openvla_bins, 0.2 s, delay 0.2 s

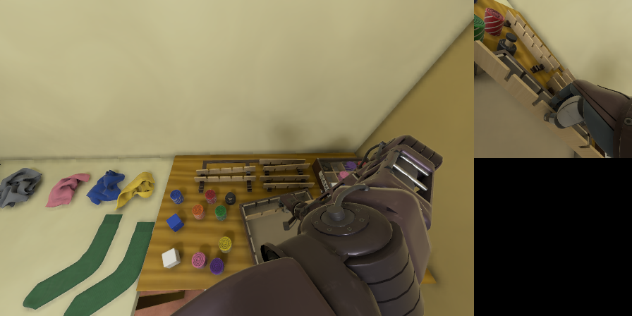R 198 217 685, 1 60 80, -28 -77 57, 1, tips 13 32 104, 19 46 105, 5 45 105, -9 35 47, -18 35 42. Base. Camera 1587, 0 -63 -78

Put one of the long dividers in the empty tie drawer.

128 130 131 128 128 128 0 128 128 128 128 128 128 128 128 128 128 128 128 128 128 128 128 128 128
